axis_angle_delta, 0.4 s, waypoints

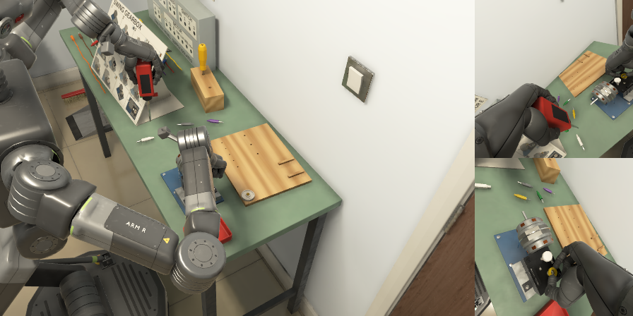R 403 -136 81, -23 -10 -97, 84 49 -25, 6, tips 18 31 107, 18 61 108, 6 44 65, -10 42 58, -22 41 52. L 365 113 286, 0 0 -100, -98 17 0, 35, tips 4 -20 123, 22 -69 125, 5 -71 126, -13 -71 122, -27 -67 109. Base. Camera 77 -841 992, 37 59 -72, 86 -51 3

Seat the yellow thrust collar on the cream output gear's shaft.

right position: -0.3 -0.1 -0.1; rotation: 0.59 -0.81 -0.01 1.0; gripper: 0.0; thumb: 0.0 0.3 -0.2; index: 0.0 -0.4 -0.2; middle: 0.0 0.0 0.0; ring: 0.0 0.0 0.0; little: 0.1 -0.1 0.1
left position: 0.0 0.0 0.1; rotation: 0.69 -0.71 0.15 0.1; gripper: 2.0; thumb: 0.8 -3.8 -1.3; index: -0.3 2.1 -0.7; middle: 0.0 1.2 -0.4; ring: 0.1 0.5 -0.1; little: 0.0 0.0 0.0
base: 0.0 0.0 0.0
